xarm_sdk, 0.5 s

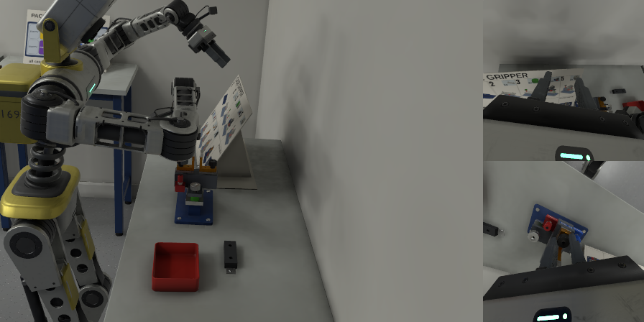R 348 56 160, 0 0 -100, -62 78 0, 22. L 462 297 390, 75 -18 -64, -24 -97 0, 45. Base. Camera 391 -1369 821, 8 90 -42, 100 -5 8
right.set_servo_cartesian([348.0, 55.9, 159.7, -180.0, 0.2, -141.6])
right.set_gripper_position(172)
left.set_servo_cartesian([461.6, 296.9, 389.7, -179.9, -50.2, -14.1])
left.set_gripper_position(351)
base.move(0.0, 0.0, 0.0)

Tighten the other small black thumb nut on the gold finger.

right.set_servo_cartesian([346.9, 55.8, 159.1, -180.0, 0.2, -203.5])
right.set_gripper_position(0)
left.set_servo_cartesian([461.8, 296.7, 389.9, -179.8, -50.2, -14.1])
